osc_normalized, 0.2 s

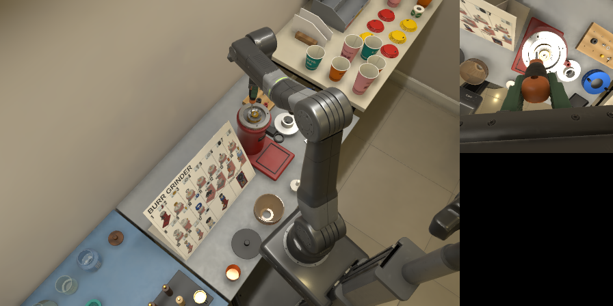R 534 -188 435, 0 0 -100, 64 -77 0, 31. Base. Camera 37 448 1450, 32 -35 -88, -69 -73 3

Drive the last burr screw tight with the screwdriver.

[-0.007, -0.002, -0.001, 0.002, 0.002, 0.707, 1.00, 0.000, 0.000, 0.000]
